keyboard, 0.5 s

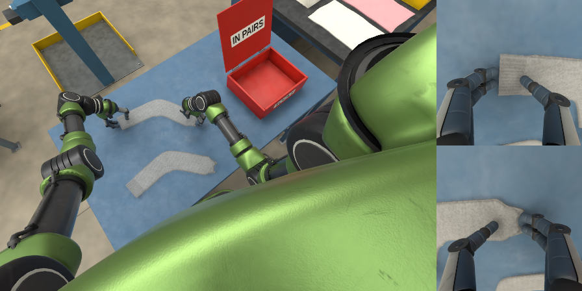R -120 833 448, -9 99 5, 90 10 -43, 37, tips 0 -27 145, 12 26 146, -12 27 146. L -463 833 438, 8 100 6, 85 -10 52, 37, tips 0 27 145, 12 -27 146, -12 -28 146. Base. Camera 852, 0 94 35, 100 0 0

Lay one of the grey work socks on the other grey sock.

R> a5 f1 w3 x14 thumb 0 6 0 index 0 -6 0 middle 0 -4 -1 L> d5 f1 w3 x15 thumb 0 -8 0 index 0 5 0 middle 0 5 0
